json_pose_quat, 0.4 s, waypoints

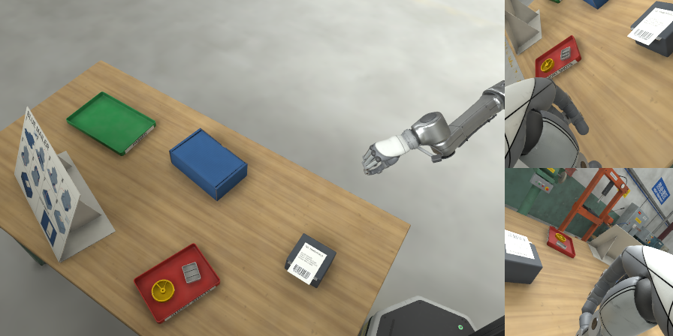R 535 -215 1003, 27 21 -94, 72 60 34, 0, tips 18 43 122, 20 56 123, 7 47 74, -11 45 65. L 479 406 1002, -17 6 -98, -92 34 18, 21, tips 16 -25 122, 17 -77 123, 7 -47 80, -11 -43 72. Base. Camera 601 645 2052, 21 -55 -81, -91 -41 4
{"right": {"position": [0.535, -0.215, 1.003], "rotation": [0.076, 0.417, 0.892, 0.155], "gripper": 0.000, "thumb": [0.018, 0.043, 0.122], "index": [0.020, 0.056, 0.123], "middle": [0.007, 0.047, 0.074], "ring": [-0.011, 0.045, 0.065]}, "left": {"position": [0.479, 0.406, 1.002], "rotation": [0.051, 0.568, -0.818, -0.073], "gripper": 0.021, "thumb": [0.016, -0.025, 0.122], "index": [0.017, -0.077, 0.123], "middle": [0.007, -0.047, 0.080], "ring": [-0.011, -0.043, 0.072]}, "base": [0.000, 0.000, 0.000]}

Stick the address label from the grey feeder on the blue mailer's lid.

{"right": {"position": [0.534, -0.216, 1.003], "rotation": [0.076, 0.417, 0.892, 0.156], "thumb": [0.018, 0.044, 0.121], "index": [0.021, 0.053, 0.122]}, "left": {"position": [0.478, 0.404, 1.003], "rotation": [0.049, 0.568, -0.818, -0.073], "gripper": 0.020, "thumb": [0.015, -0.025, 0.122], "middle": [0.007, -0.047, 0.081]}, "base": [0.015, 0.038, -0.070]}
